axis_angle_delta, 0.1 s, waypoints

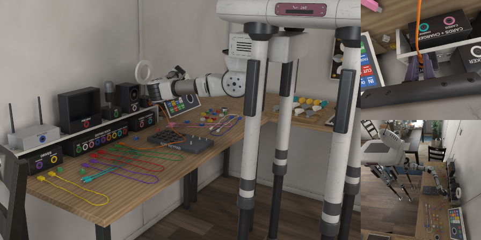R 873 -326 136, 64 0 -76, 0 100 0, 11. Base. Camera -345 1243 665, 53 -79 -30, -83 -56 1

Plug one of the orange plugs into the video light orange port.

position: 1.9 0.0 -0.1; rotation: -0.18 -0.98 0.04 2.2; gripper: 0.0
base: 0.0 0.0 0.0
